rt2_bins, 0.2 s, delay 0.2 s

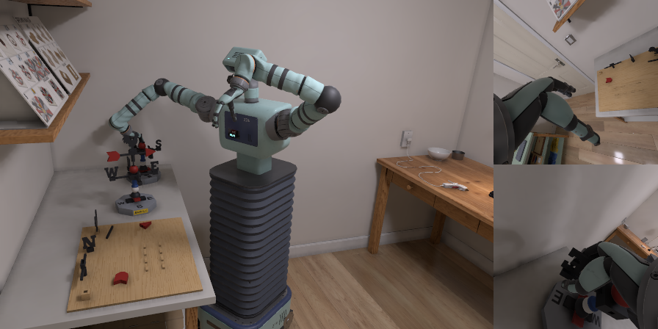R 163 -677 158, -10 -22 -97, -97 26 4, 29, tips 13 18 104, 18 60 105, 3 60 105. L 422 199 501, 0 0 -100, -100 0 0, 81, tips 13 10 103, 18 -89 104, 3 -90 105. Base. Camera 1362 1025 807, -74 -57 -34, -62 78 4

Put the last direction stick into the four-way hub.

0 128 128 146 128 128 128 161 128 128 128 128 128 128 128 128 128 128 128 128 128 128 128 0 128 128 128 128 128 128 128 128 128 128 128 128
